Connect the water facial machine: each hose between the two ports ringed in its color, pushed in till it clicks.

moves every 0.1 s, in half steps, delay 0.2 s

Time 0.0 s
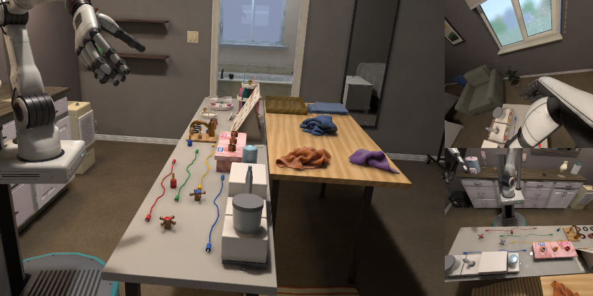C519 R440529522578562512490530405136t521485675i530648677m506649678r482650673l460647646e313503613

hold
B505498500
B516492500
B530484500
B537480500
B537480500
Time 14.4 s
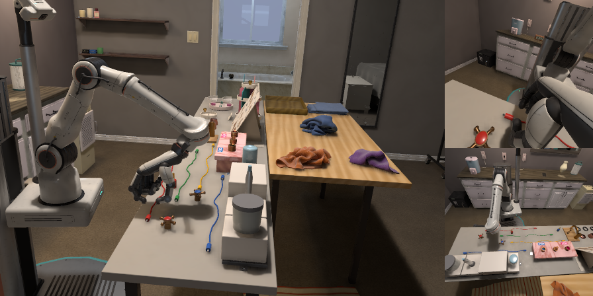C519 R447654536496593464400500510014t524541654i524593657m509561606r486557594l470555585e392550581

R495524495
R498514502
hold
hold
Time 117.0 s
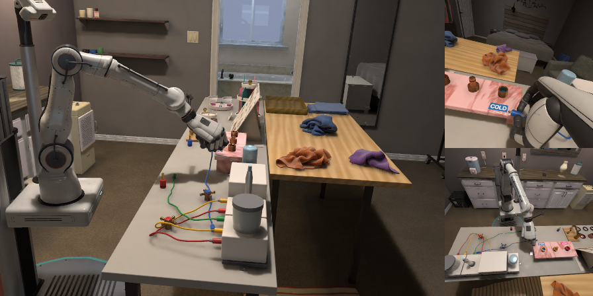C519 R497639647511594534596500471000t525550654i527579656m509564589r486561580l469560572e368542597

R487498608502490500500
R484500607502488500500
R482504607502486500500
R480508605502486500500
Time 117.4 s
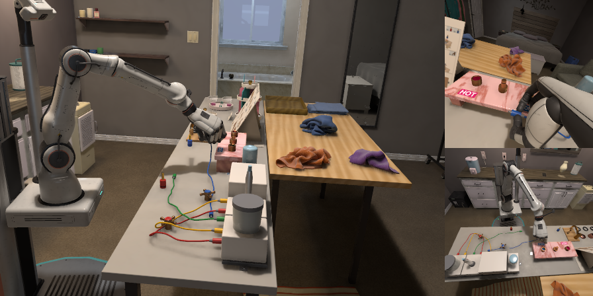C519 R494639674507594534598500479000t525550655i527579656m509564589r486561580l469560572e373544604

R476512604502482500500
R471520598502478500500
R467532593504474500500
R464544585504470500500
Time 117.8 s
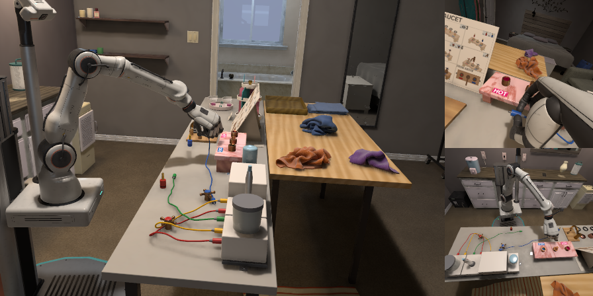C519 R489642697503594535600500492000t525550655i527579656m509564589r486561580l469560572e378547612

R464554571502470500500
R473564545502474500500
R486570520504482500500
R494558503504490500500
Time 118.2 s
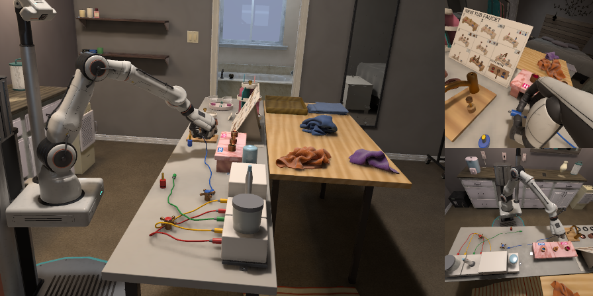C519 R482652712496594534599501511000t525550655i527579656m509564589r486561580l469560572e383551619

R498538498t501513494i501489495
R500516496t500504498i500496498
Rt500499500i501500500
Rt500499500i501501500
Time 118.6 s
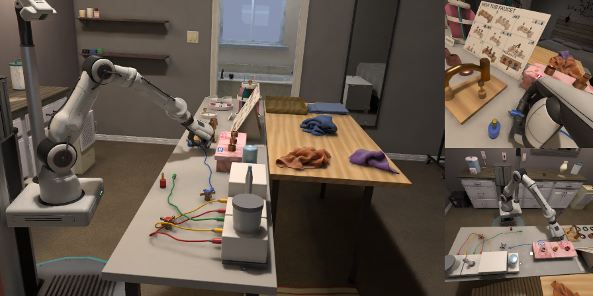C519 R481663714493593535598500518000t525550655i526579657m509564589r486561580l469560572e386553621

Rt500498500i500502500
Rt500498499i499502499
Rt500494500i499507499m500499503r500499502l500499502
Rt499491500i498512499m500499508r500500505
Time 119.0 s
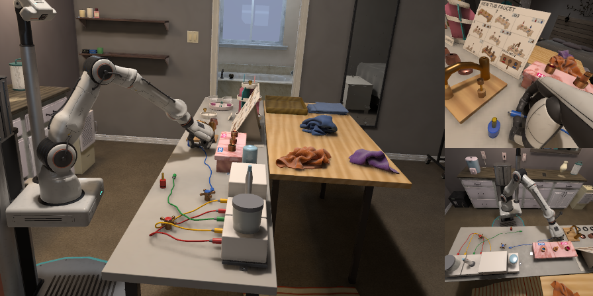C519 R481663714494593536598500517003t525548655i527581657m509564589r486561580l469560572e386553621

Rt499494500i498510500m500497511r500497508l501497507
Rm500498510r500499504l502496506
Rt500501500m500500508r500496506l501498507
Rt500501500m500501505r500498506l501499506
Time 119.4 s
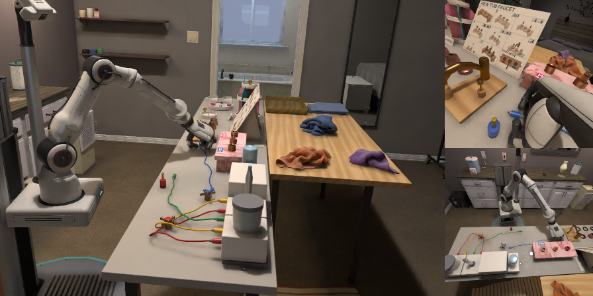C519 R481663714494593536598500517015t524540655i524592656m509561598r486559586l469557577e386553621

Rr500499506l500501504
Rm500500502r500500503l501500503
Rr500500502
hold
